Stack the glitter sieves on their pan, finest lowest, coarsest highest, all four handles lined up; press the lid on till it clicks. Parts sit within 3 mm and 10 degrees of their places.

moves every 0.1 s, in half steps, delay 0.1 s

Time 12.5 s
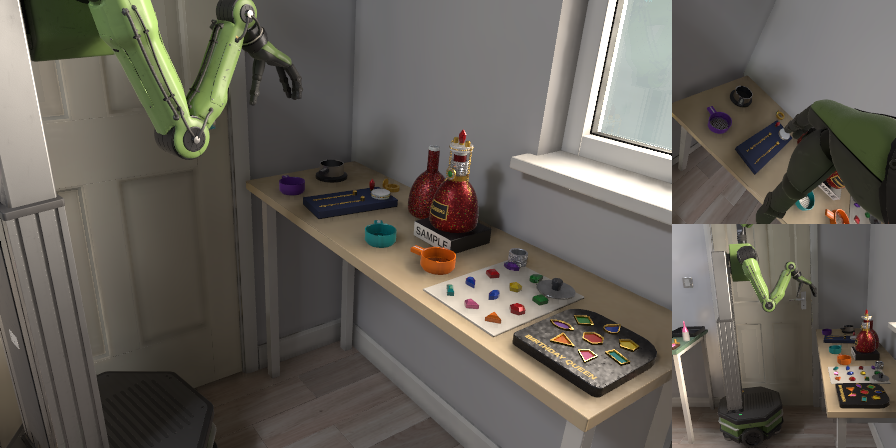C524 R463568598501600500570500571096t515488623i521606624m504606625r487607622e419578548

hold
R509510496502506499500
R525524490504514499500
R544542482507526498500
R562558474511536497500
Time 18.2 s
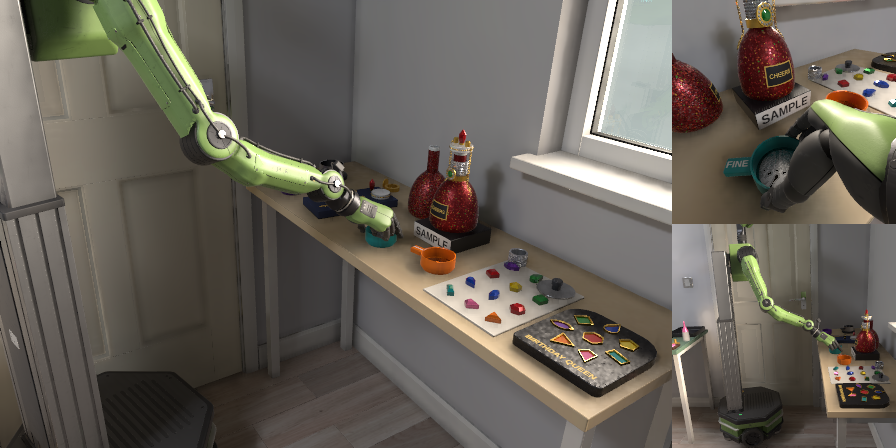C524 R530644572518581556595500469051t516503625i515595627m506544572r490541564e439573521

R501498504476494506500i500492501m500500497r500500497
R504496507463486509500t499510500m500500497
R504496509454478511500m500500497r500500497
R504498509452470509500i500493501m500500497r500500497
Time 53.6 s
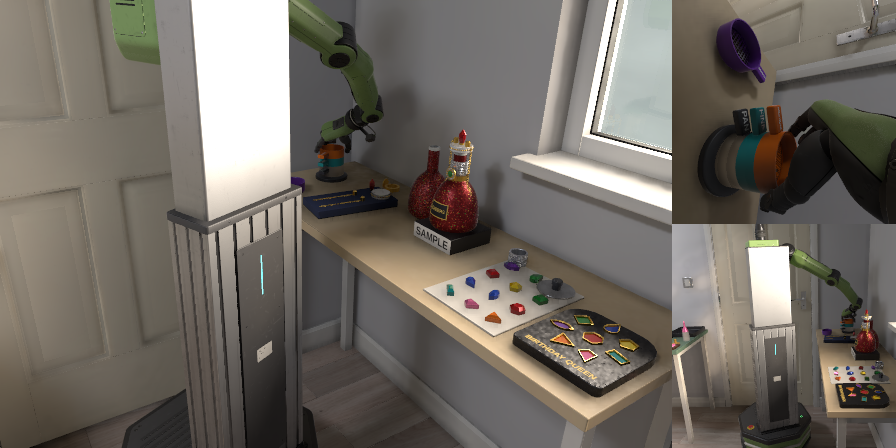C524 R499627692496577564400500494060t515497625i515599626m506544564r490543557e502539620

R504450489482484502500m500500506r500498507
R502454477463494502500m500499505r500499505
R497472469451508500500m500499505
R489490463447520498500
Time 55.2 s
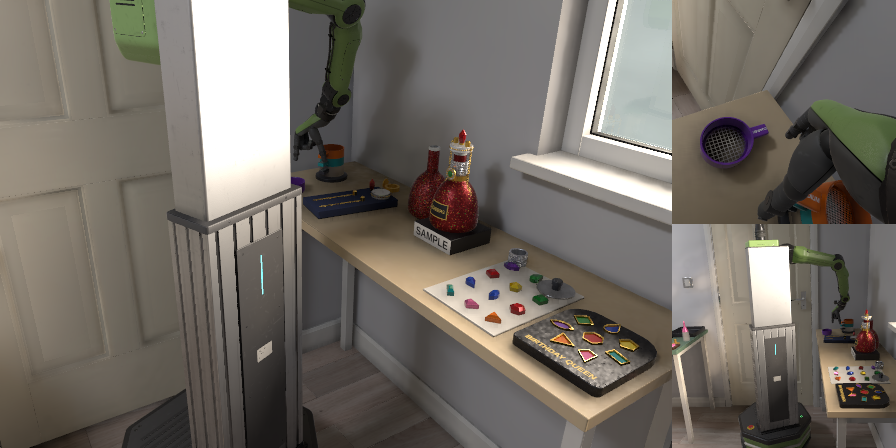C524 R482629674509599492415512551062t515493624i515598626m506543574r490540566e504517631

hold
hold
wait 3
R482512497502518494500
R465520495504538489500
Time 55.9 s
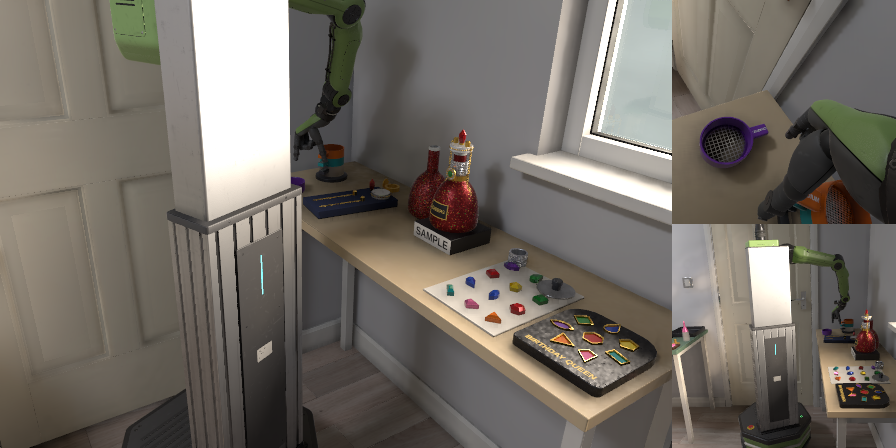C524 R481630674510599492418513555062t515493624i515598626m506543574r490540566e504517630

R458520492508548484500
R461514491515552482500
R466508487520554482500
R474500483524554482500
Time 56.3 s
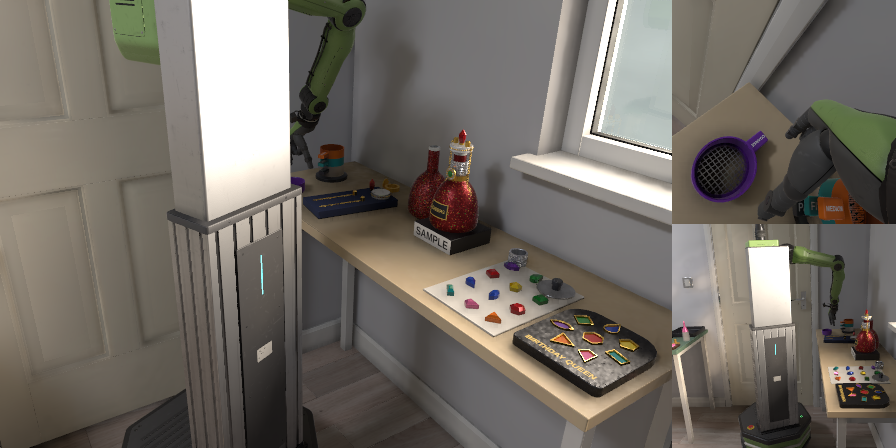C524 R473633672518598495442515580062t515493624i515598626m506543574r490540566e504518629

R481496482524554482500
R484496481522554483500
R484496481518556481500
R486496482512558481500
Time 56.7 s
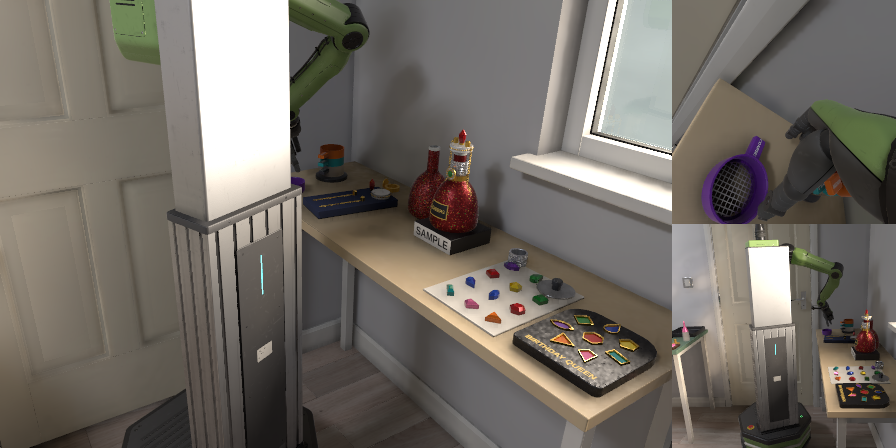C524 R469632668531595501485504599062t515493624i515598626m506543574r490540566e506535617

R487496484507558481500
R488496487503556482500
R490498487500550485500
R493500491497542486500
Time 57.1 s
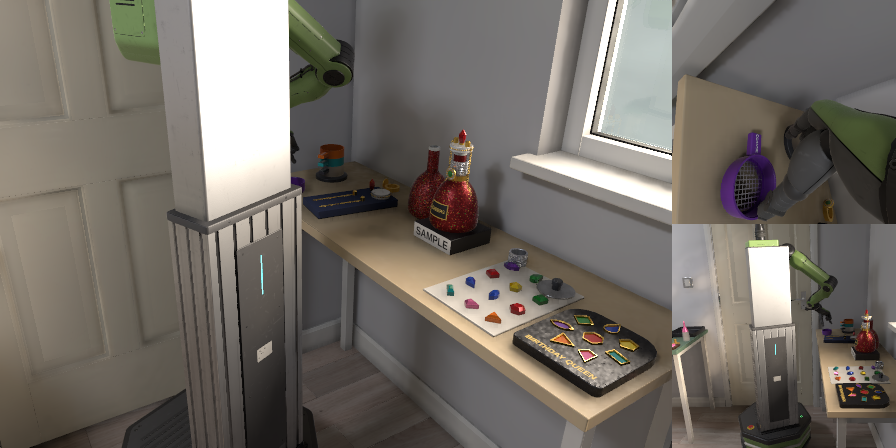C524 R467632664540591489526500597062t515493624i515598626m506543574r490540566e497553610

R496500494496530488500
R498498495498520493500
R499498497500512496500
hold
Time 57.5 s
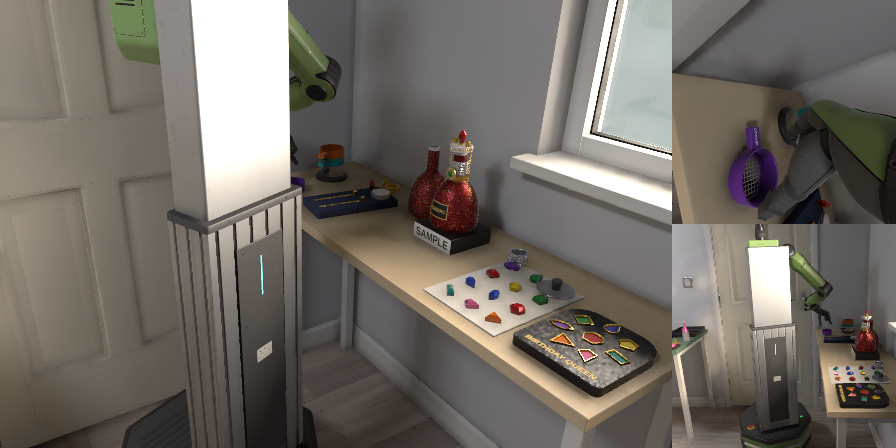C524 R466631663543588480542500591062t515493624i515598626m506543574r490540566e491558609

R502500501500500500500
hold
hold
R508512490500508500500
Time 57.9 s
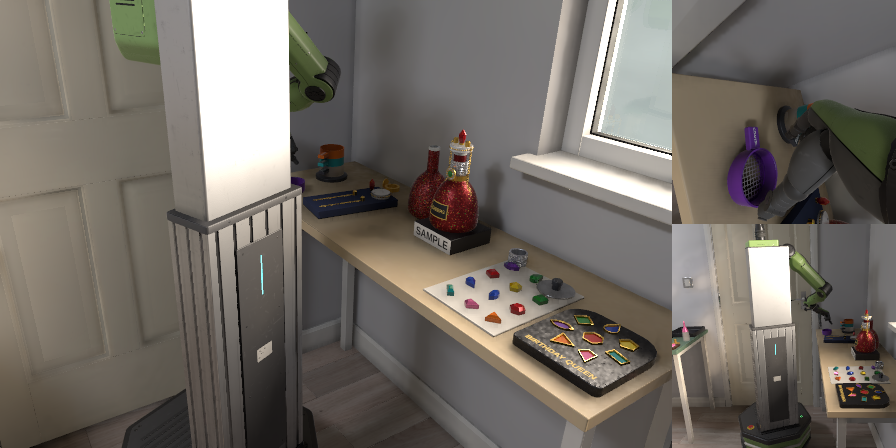C524 R466631663543588480542500591062t515493624i515598626m506543574r490540566e491559610

R517526485500516500500
R516540487500524500500
R512546492500528500500
R506542496500526500500
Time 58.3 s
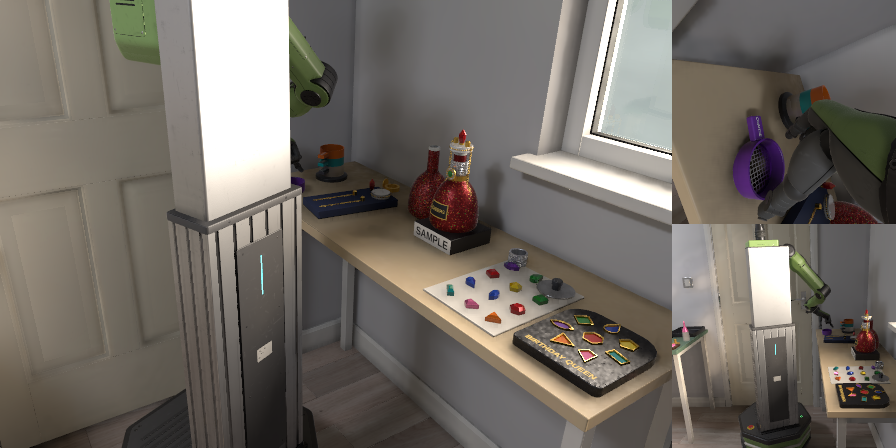C524 R469639660539588473556500583062t515493624i515598626m506543574r490540566e486563608

R503532499500520500500
R500516500500512500500
R500504500
R501500498500500500500
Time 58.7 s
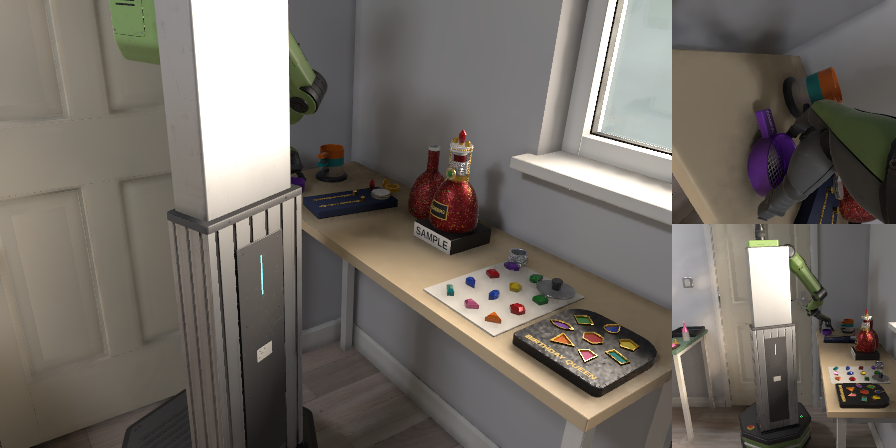C524 R469644660536588469564500576062t515493624i515598626m506543574r490540566e482566608

hold
Rt500504500i500500499
Rt500505500i500499499
Rt500505500i500500499
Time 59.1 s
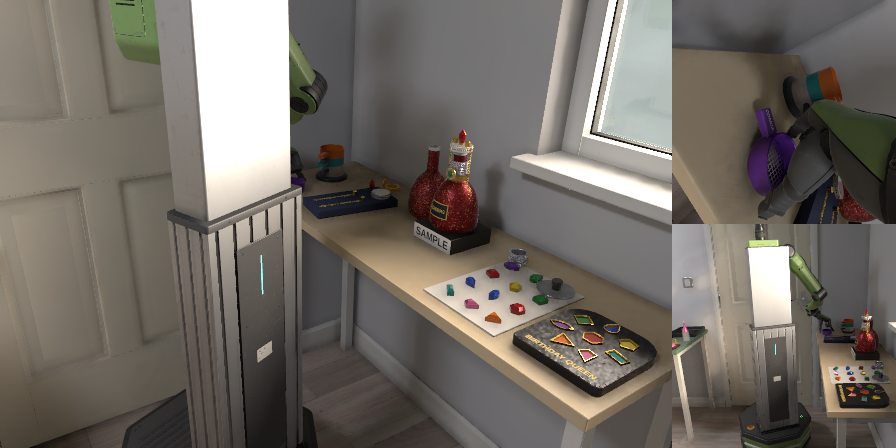C524 R469644659536588469564500577058t515497625i515595627m506543574r490540566e482566608

Rt500504500
Rt500501500i500506498
Rt500505501i500502500m500500499r500500499
Rt500510501i500496501m500500497r500500497
Rt500512501i500493501
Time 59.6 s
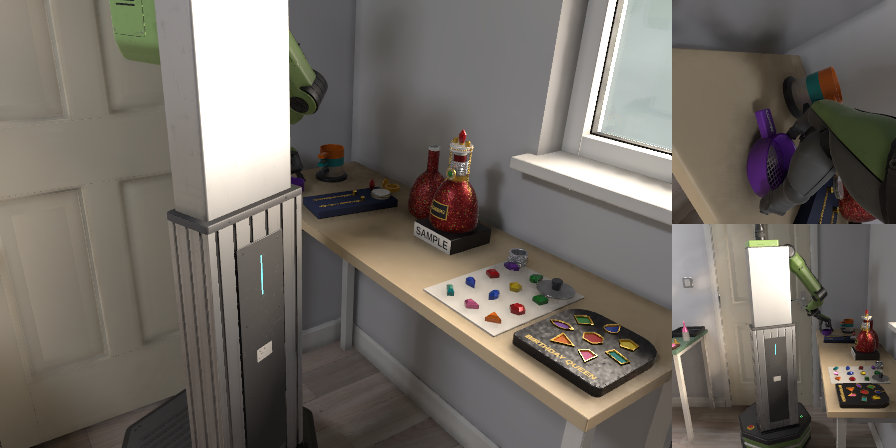C524 R469644659536588469564500577055t515500625i515596627m506543574r490540565e482566608

Rm500500497r500500497
Ri500493501m500500497r500500497
Rt501509500i500493501m500500497
Rm500500497r500500497
R500496500500498500500m500500497r500501497
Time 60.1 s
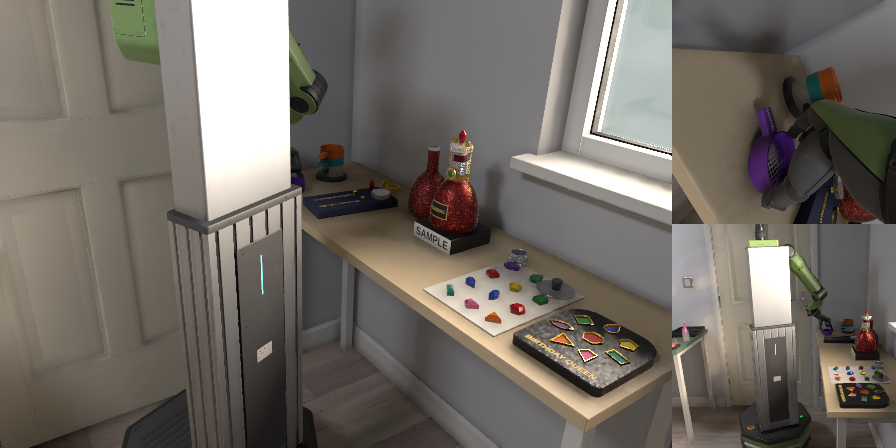C524 R469644659537588469564500577050t515504625i515593627m506543568r490540560e482566608

R500482500500490500500
R498468499500478500500t500509500i500492501m500500497r500501498
R499464504499466502500
R498468510499458504500m500500497r500501498
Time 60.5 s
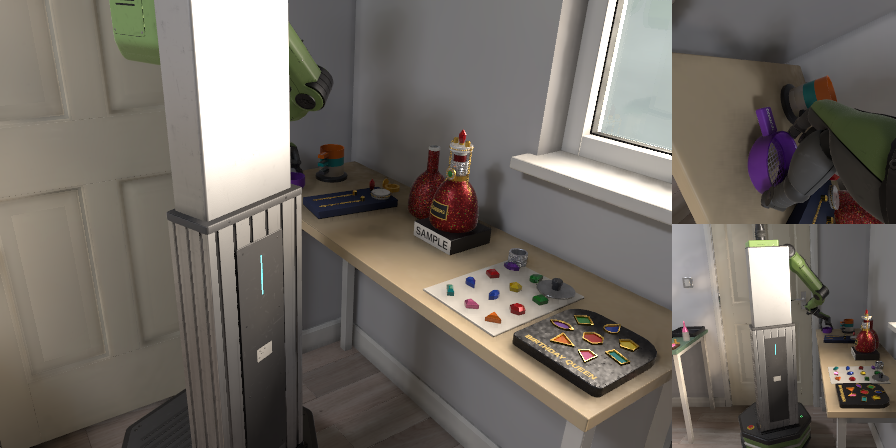C524 R469638660540588475552501586050t515504625i515593627m506544565r490542557e488562607

R498476516496454505500
R495484519496452505500
R496488522496452505500t500510500m500502499r499501500
R496490522498452506500
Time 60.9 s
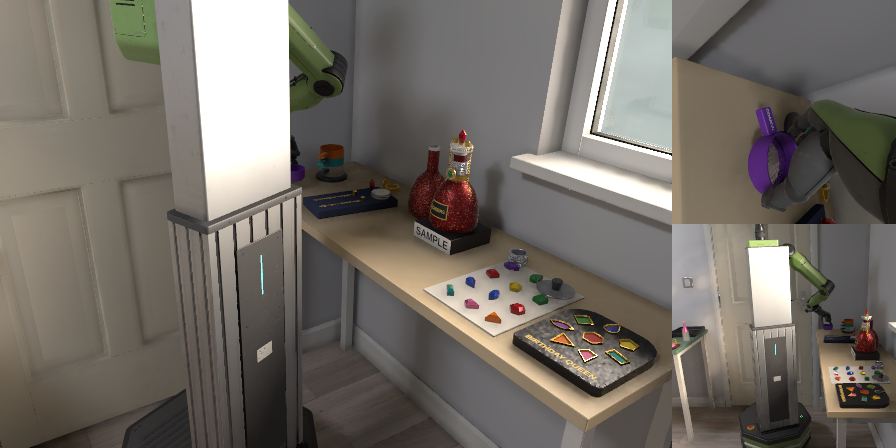C524 R469634665544589488519504598050t515504625i515593627m506544563r490542556e497553609

R496492522498452506500
R495494524496452505500
R497494525497452503500
R499494525497452503500
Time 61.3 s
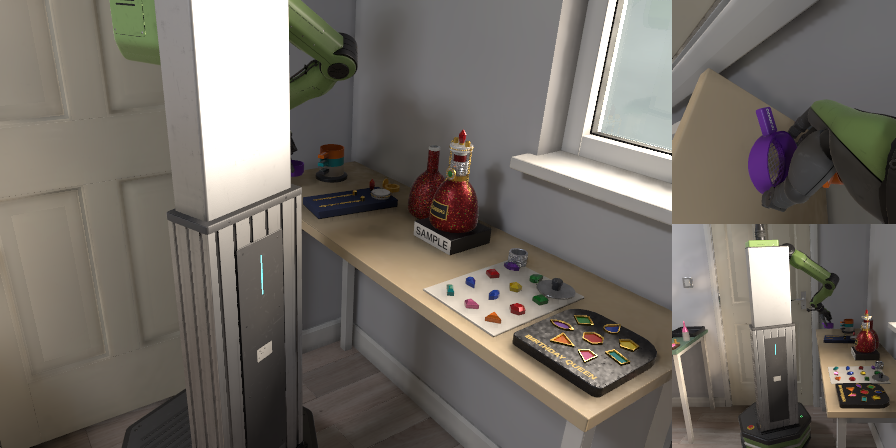C524 R468633670543590502483507598050t515504625i515593627m506545563r489543556e503543614

R499494525496452505500
R497494525494452504500
R497492525494452504500
R498490527492452503500
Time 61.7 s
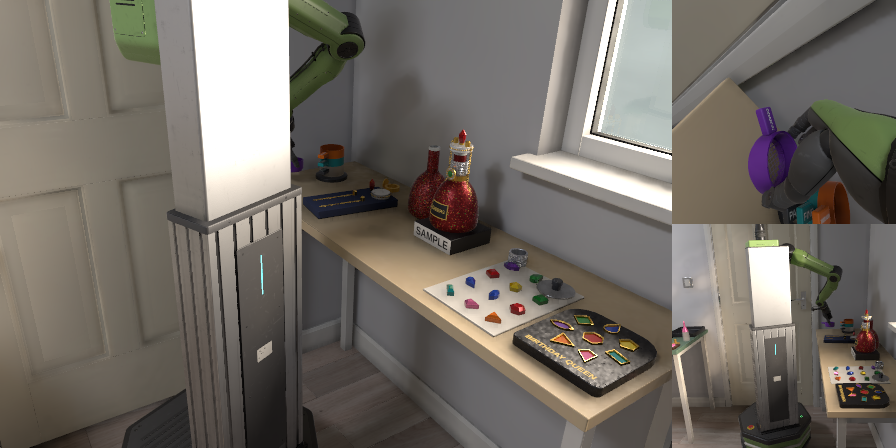C524 R467631676538592513449509585050t515504625i515593627m506545563r489543556e505531621

R498490527492452503500
R501490526491452505500
R501488526490454505500
R503484525490454505500
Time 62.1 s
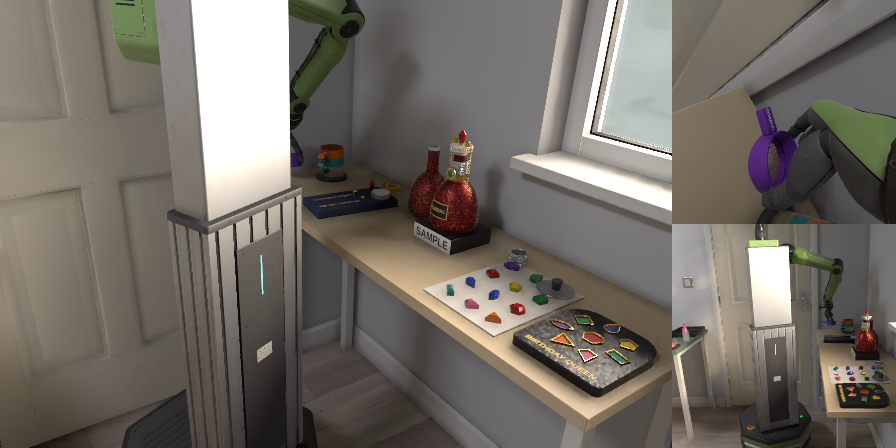C524 R467629682530594519422512561050t515504625i515593627m506545563r489543556e503521630

R505480526491452505500
R508476524491452507500
R512472524493452508500
R519466523494452509500
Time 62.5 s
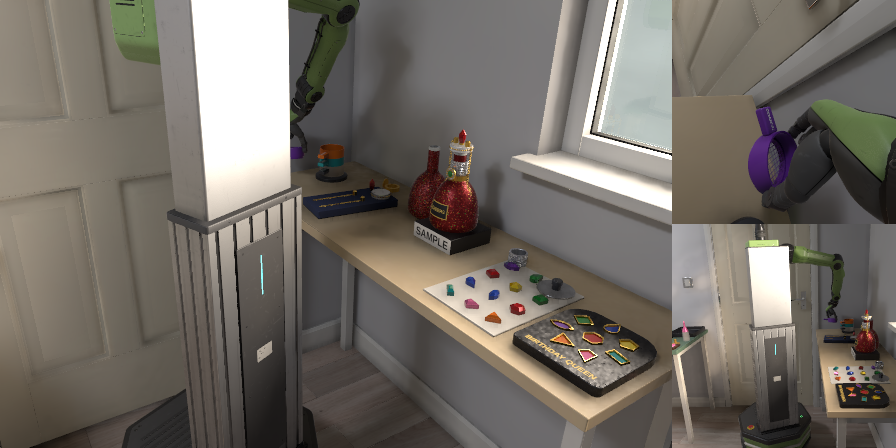C524 R468624688518596522405511529050t515504625i515593627m506545563r489543556e500515636

R531460525498452510500
R544454526503454510500
R569460521511460511500
R591470510519466512500
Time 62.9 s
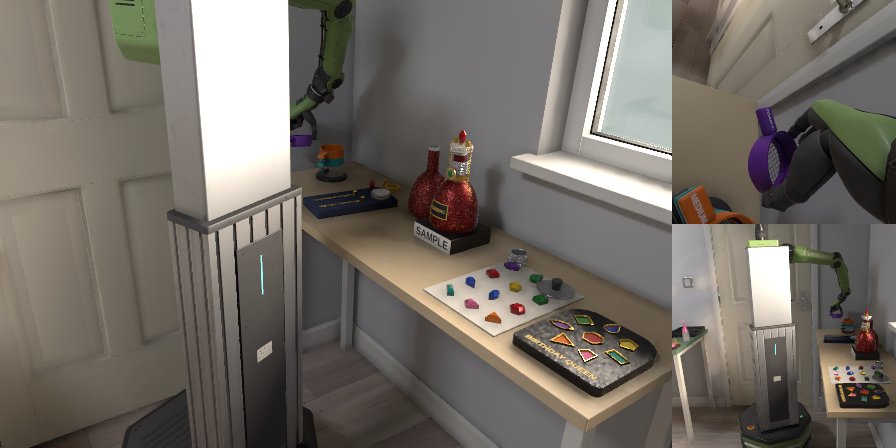C524 R476616693505596527400505499050t515504625i515593627m506545563r489543556e498513637

R596486497525476512500
R588500489527486508500
R567510488522494504500
R545510490516498502500
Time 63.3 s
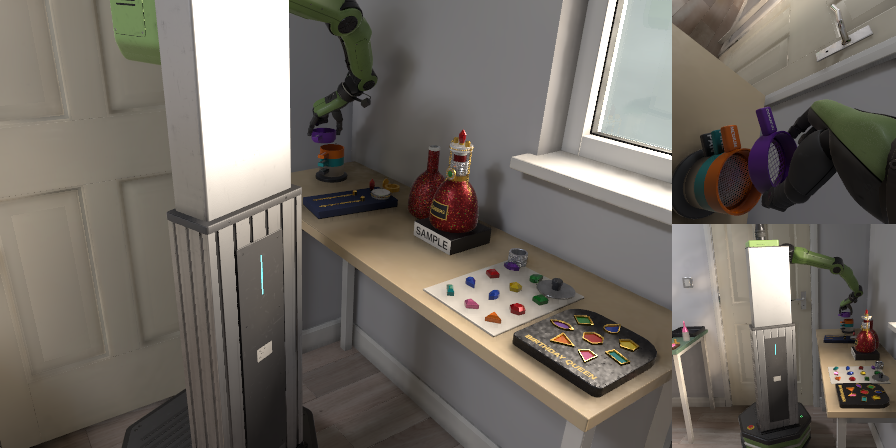C524 R496614693493589545401500484050t515504625i515593627m506545563r489543556e503523629

R521506495
R505502498503500499500
R500500500
hold
R500500500500502500500
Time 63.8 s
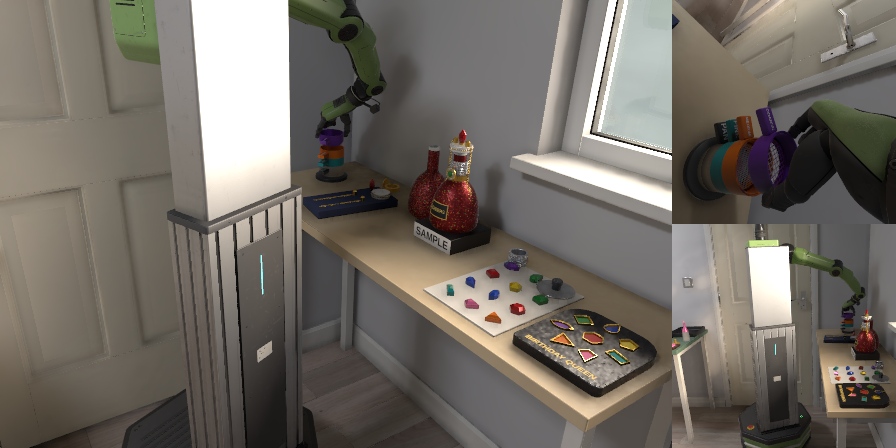C524 R499615692492587548401500483050t515504625i515593627m506545563r489543556e504525627

R502506501502506501500
R504514500502510501500
R503518499502512501500
R501518498502512501500
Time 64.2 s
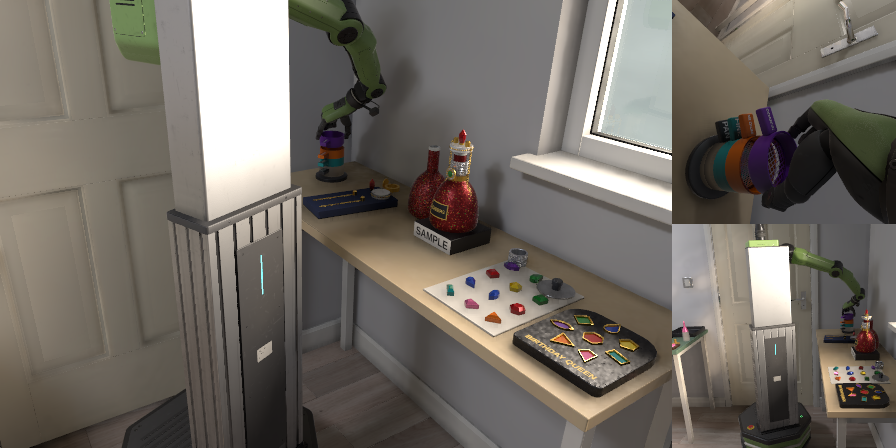C524 R500618693495587549401500489050t515504625i515593627m506545563r489543556e504527626

R498516499500512500500
R499514502500510500500
R499508502500506500500
hold
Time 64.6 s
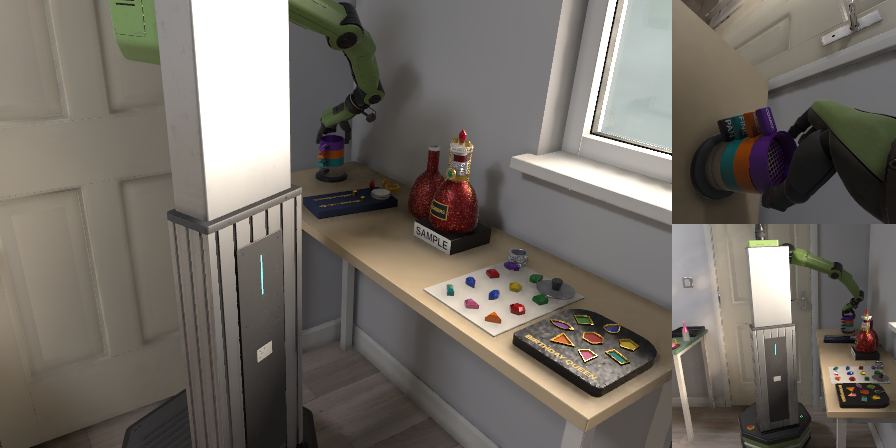C524 R500621693498587550400500496050t515504625i515593627m506545563r489543556e504529624

hold
hold
R500502500500502500500t500505500i500496500
Rt499500500i500499500
R498502499t500498500i500502500
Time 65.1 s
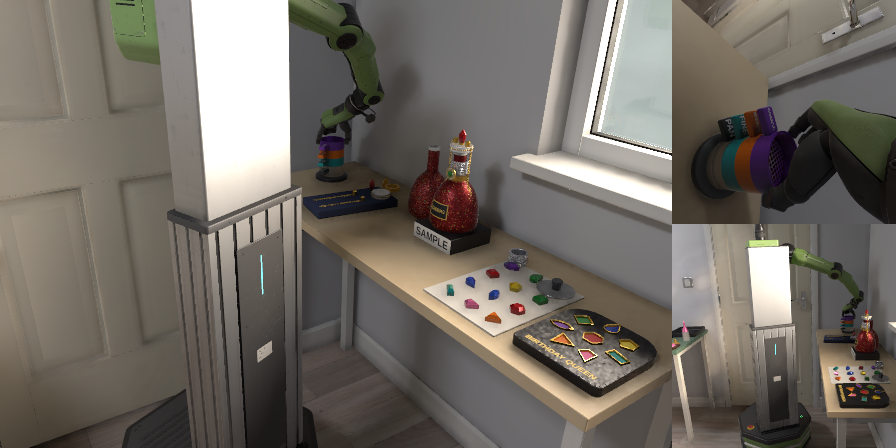C524 R500621693498587550400500497051t515504625i515594627m506545563r489543556e504530624

Rt500497500i500503500
Rt501496500i500503499
R500498500500498500500t501488499i500505499m500499503r500499502
R502484501500490500500t500487499i500508498m500499506r501498506
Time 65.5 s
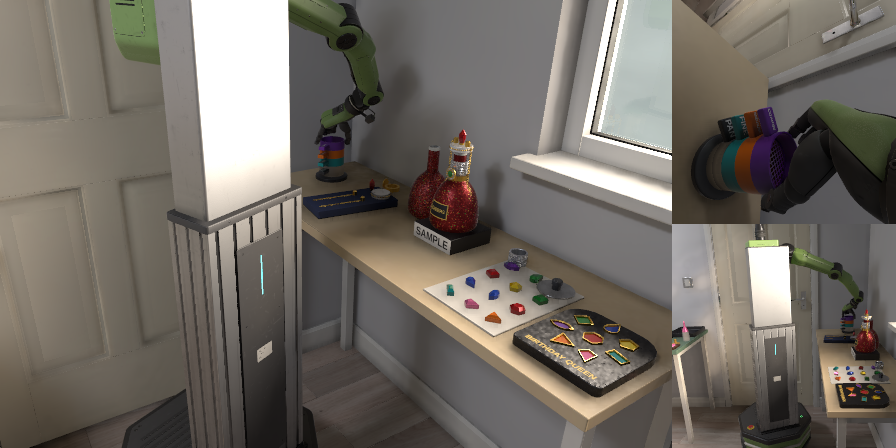C524 R499621693498587550400499497056t515500625i515597626m506545563r489543556e504530624

R503468497500482500500i500511497r501497507
R504456478490474503500t500496499i500507498m500500506r501498506
R500456455476474506500m500500505r500499504
R485484428465484508500m500499505r500500503
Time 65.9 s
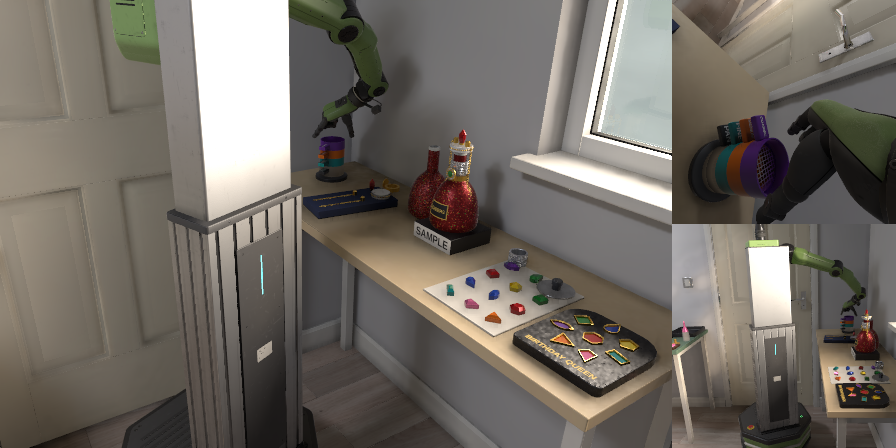C524 R500613688489590542402497481072t515488623i515606624m506544571r490540564e504524627

R467518410460494508500
R447540410465502506500
R429550423473508502500m500500501
R415554432482510497500
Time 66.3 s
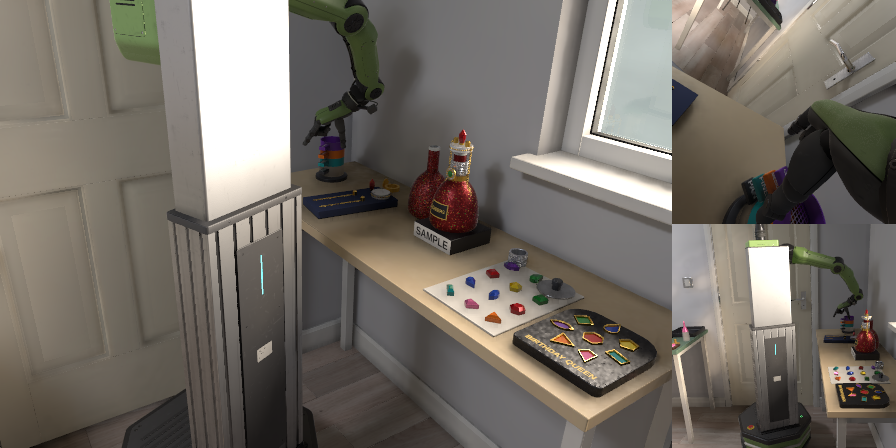C524 R489621669485597518402488483072t515488623i515606624m506543574r490540566e506521626

R408552440490510494500
R403546445495510490500
R405536447500512489500
R416526452504512489500
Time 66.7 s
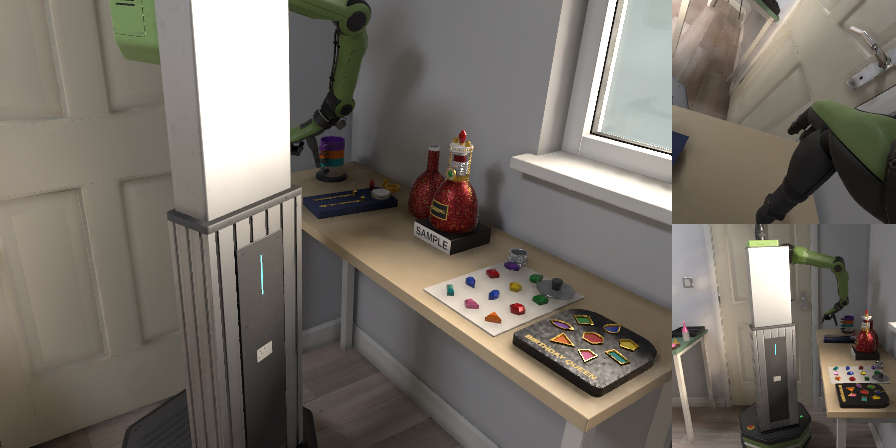C524 R472630658491599515401493490072t515488623i515606624m506543574r490540566e507520625

R428518459506512490500
R446510468508510490500
R464506477505508493500
R481502488503504497500
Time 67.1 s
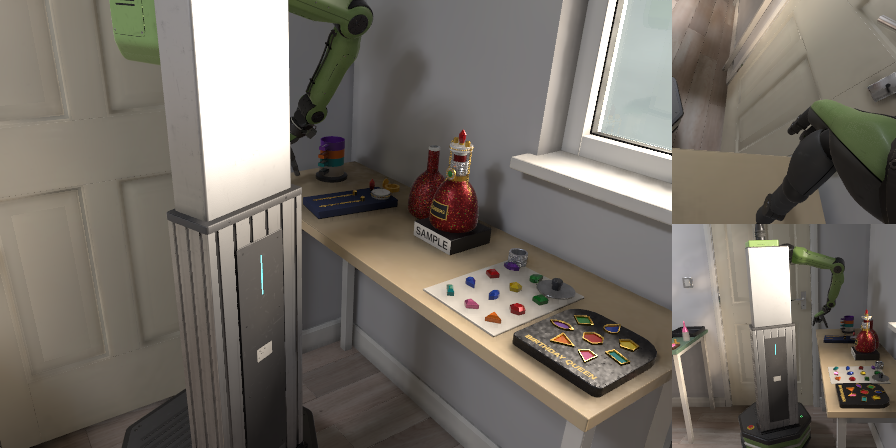C524 R457633650501598520400501499072t515488623i515606624m506543574r490540566e509522622

hold
hold
hold
B500500499
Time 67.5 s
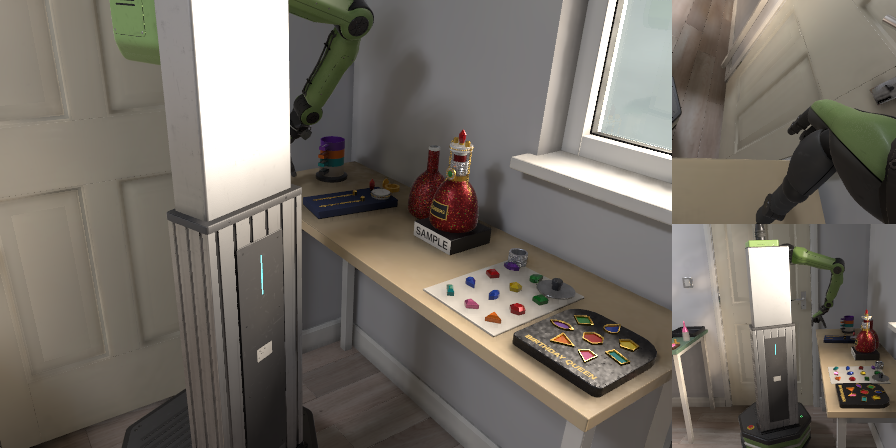C524 R457634649501598521400501499072t515488623i515606624m506543574r490540566e509523621

B500500495
B500500487
B500500479
R503500499 B500500472
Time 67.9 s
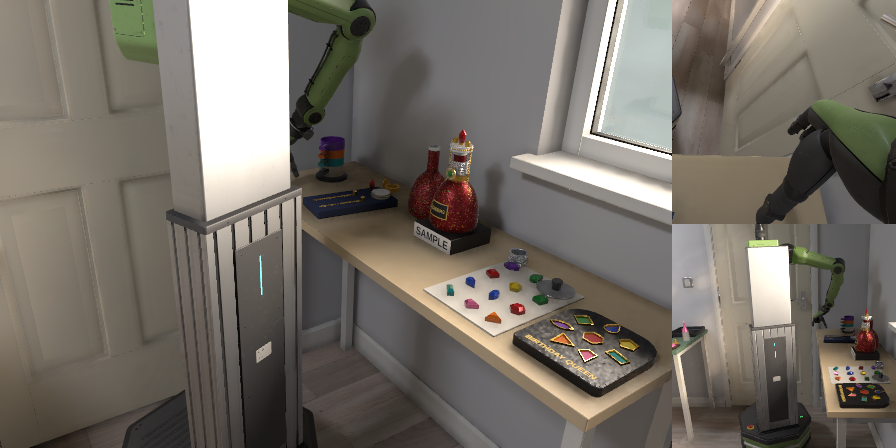C524 R461634649502598521400501503072t515488623i515606624m506543574r490540566e512523619

B500500465
B500500459
R501500498 B500500453
B500500448
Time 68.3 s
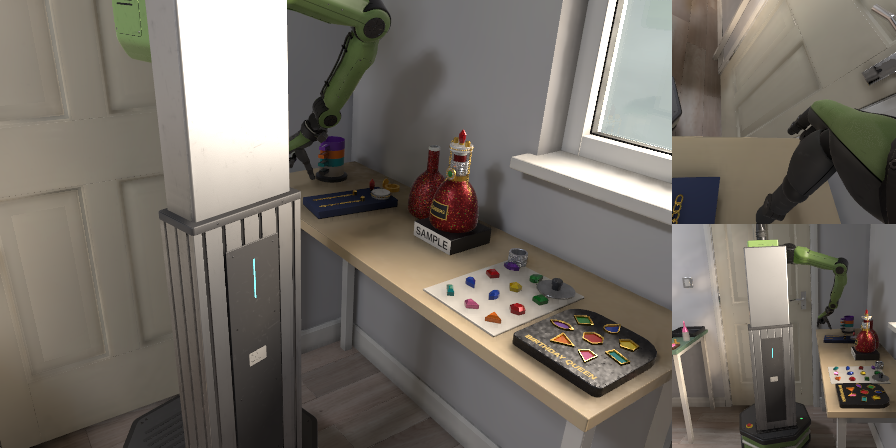C524 R474634644504598520401501514072t515488623i515606624m506543574r490540566e522523608

B500500442
B500500437
B500500432
B500500428
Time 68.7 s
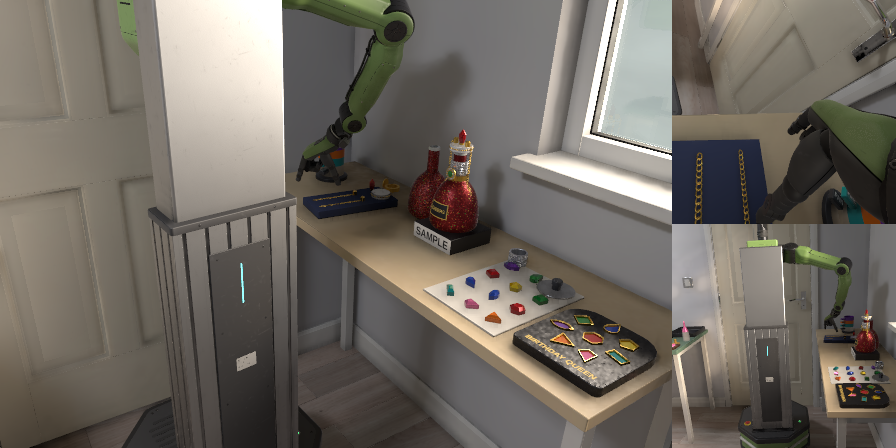C524 R495634634508598519405501533072t515488623i515606624m506543574r490540566e534523590

R500500500 B500500425
B500500422
B500500419
R500500498 B500500417
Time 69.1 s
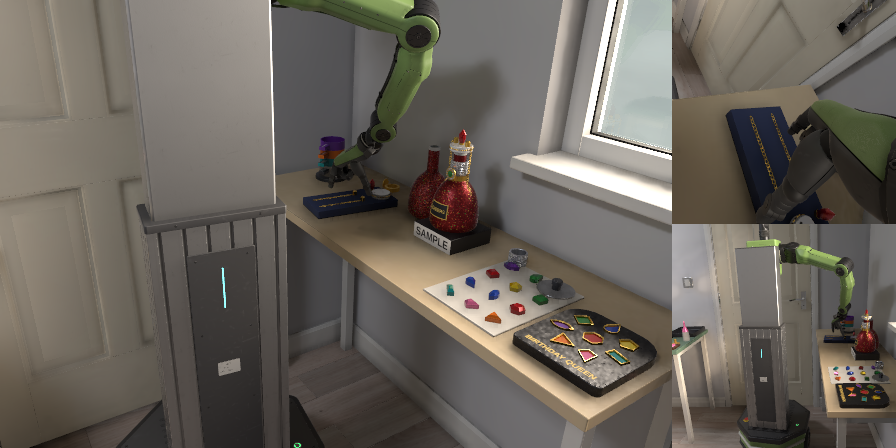C524 R517634616512598517416501554072t515488623i515606624m506543574r490540566e545523564

B500500415
B500500414
B500500414
B500500415
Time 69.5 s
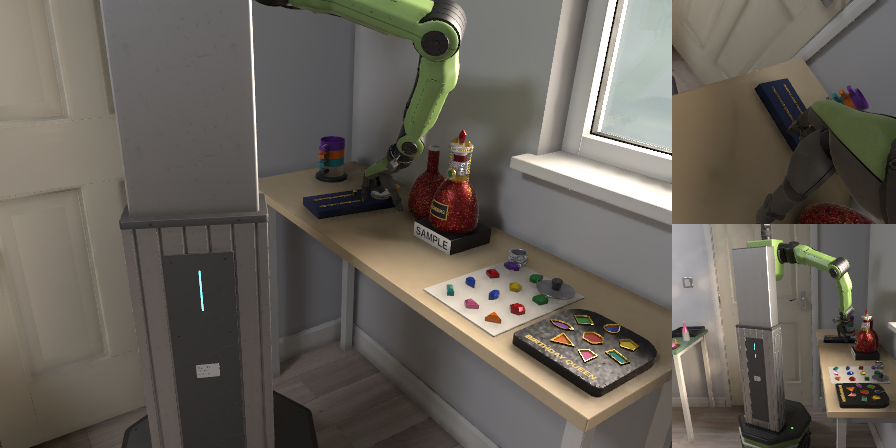C524 R535634591516598513432501573072t515488623i515606624m506543574r490540566e550523534

B500500416
B500500418
B500500419
B500500422
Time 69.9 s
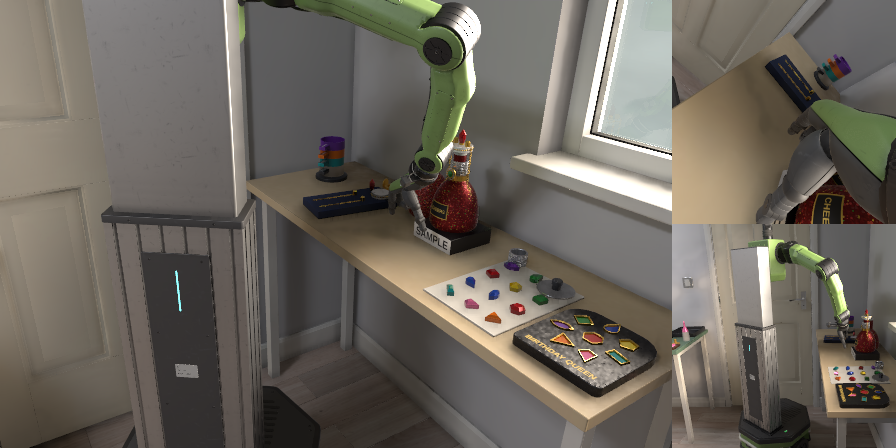C524 R547634563519598509452501588072t515488623i515606624m506543574r490540566e546523504

B500500425
B500500430
B500500434
B500500438
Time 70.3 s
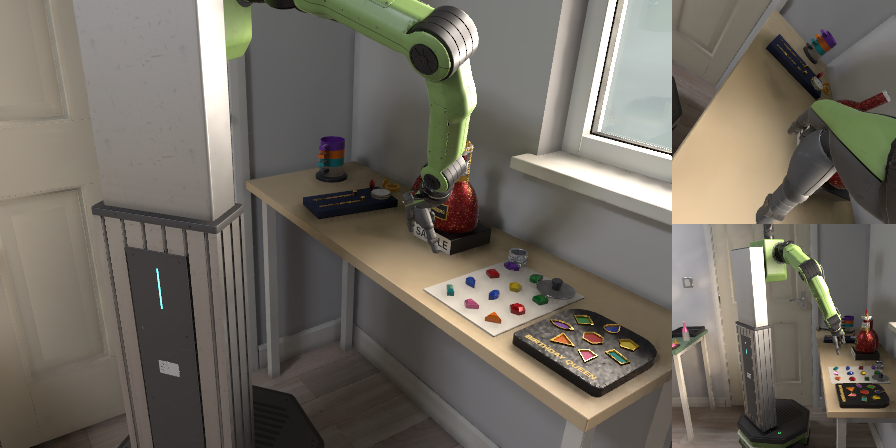C524 R551634538520598505472501596072t515488623i515606624m506543574r490540566e538523480

B500500443
B500500449
R501498503 B500500456
B500500462
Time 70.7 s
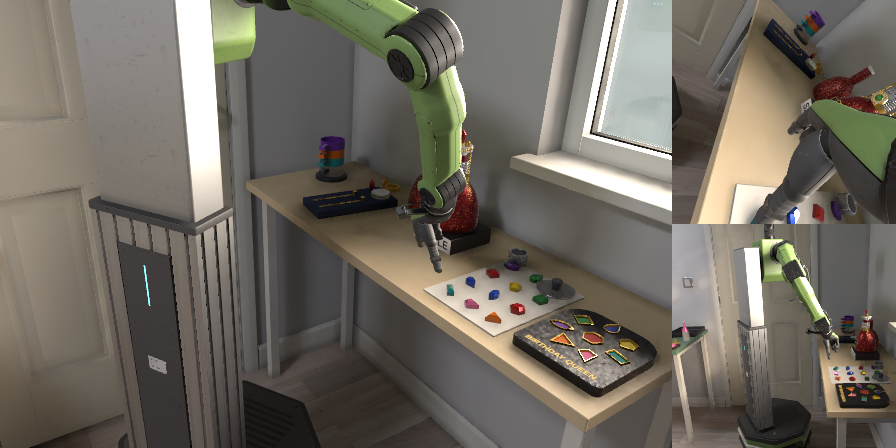C524 R550634519521598501487501599072t515488623i515606624m506543574r490540566e529523464

B500500468
B500500474
B500500481
B500500489
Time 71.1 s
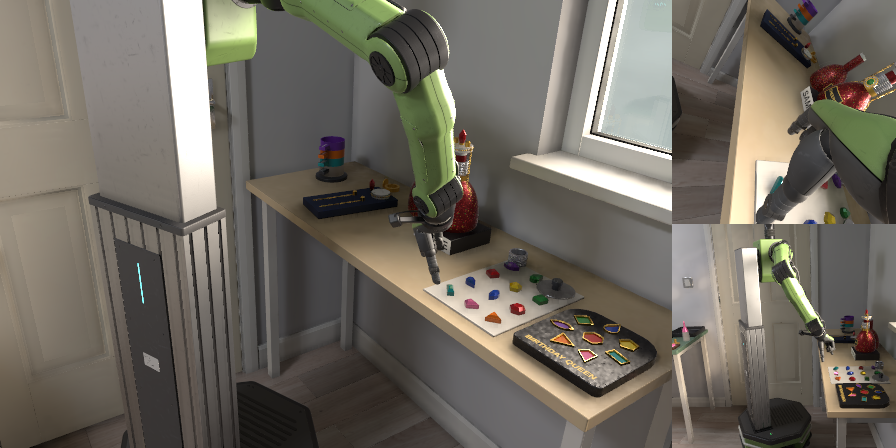C524 R549634510521598500495501600072t515488623i515606624m506543574r490540566e524523457

R499500502
hold
hold
hold
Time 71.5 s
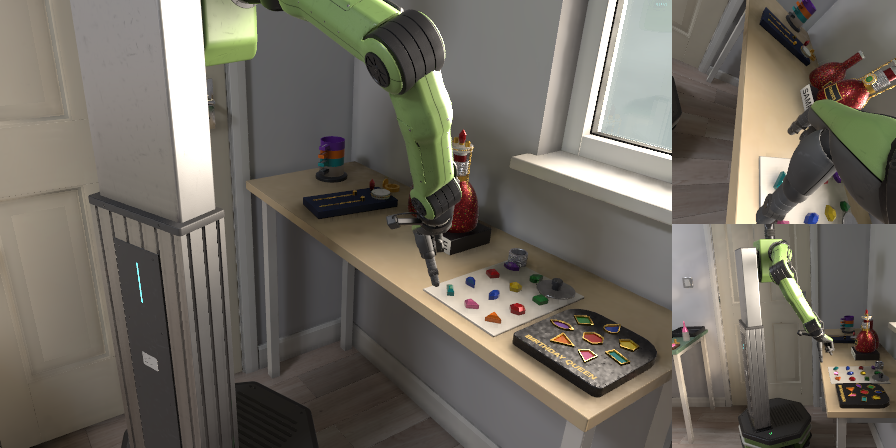C524 R549634509521598500496501600072t515488623i515606624m506543574r490540566e522523455

hold
R518500503500502496500t500513502i500492502
R541502507498506488500t500517502i500488502
R567502512499510482500t500515501i500486501
R585500515499514478500t500510500i500488500
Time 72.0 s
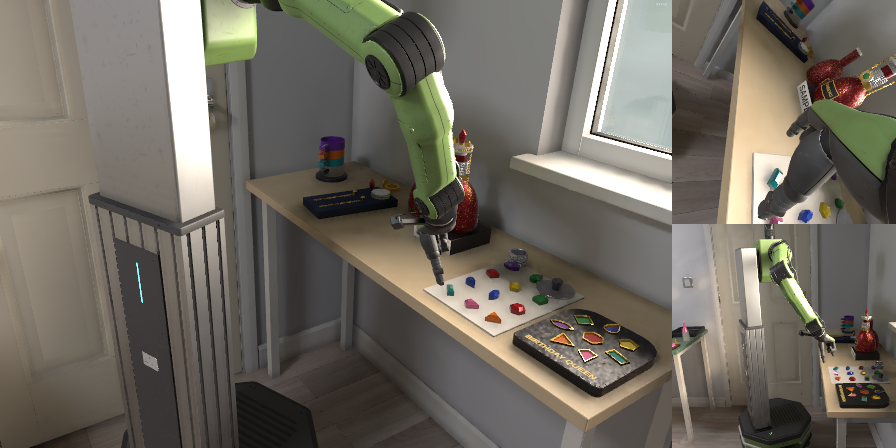C524 R555634510526597498499502600054t515501625i515596626m506543574r490540566e522525456

R599498517497516472500t500509500i500489500
R606498518498518471500t500513500i500488500
R609498519498520469500i500488500
R611498520496520468500t500502500i500498500
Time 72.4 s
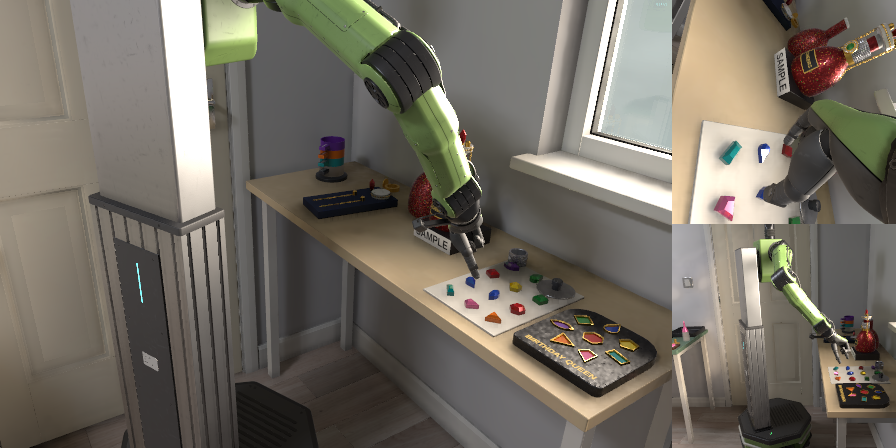C524 R577633513544590493512502599034t515514625i515581625m506543574r490540566e522534460

R608496518496520470500t500506499i500493499m500500498r500500498
R603496519497518472500t500501500i500497500m499500500r500500501
R591498517497516477500t500498500i500499500m500500501r500500501
R573498517497514481500t500503500i500496500m500500501r500500501
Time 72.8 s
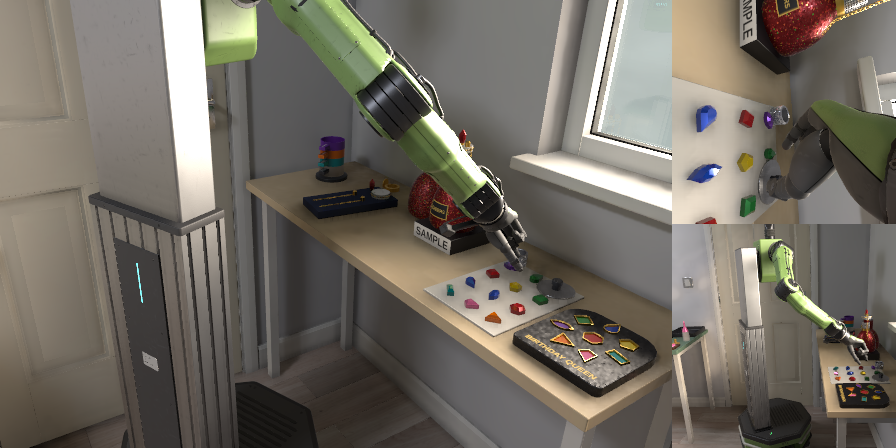C524 R598632515558580484524501597026t515519624i515575625m506544573r490540565e521544467

R555498513497512488500t500501500i500499500
R540498509498508490500i500499500
R522498505
hold
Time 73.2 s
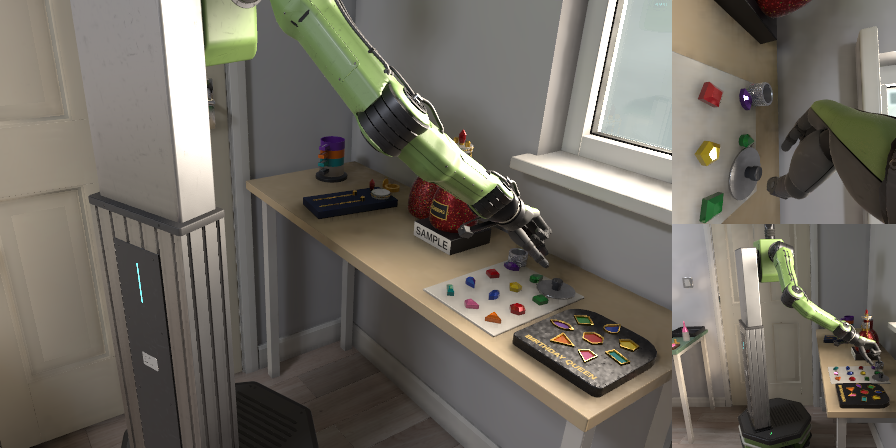C524 R611631518565573477533500594025t515519625i515574625m506543574r490540566e523552475

R502500501
hold
R503502499500502500500
R511514494500508500500
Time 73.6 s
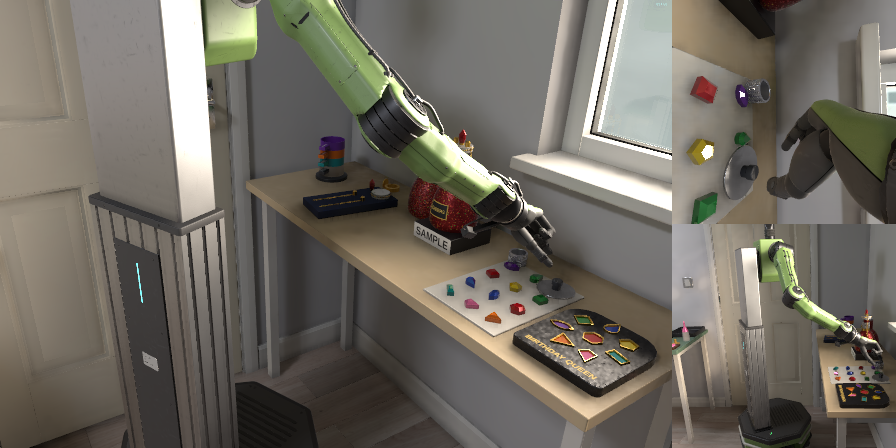C524 R612631518565573477533500594025t515519625i515575625m506543574r490540566e523552476

R522528490500516500500
R526540490500518500500
R524548491498516499500
R515544496500512500500
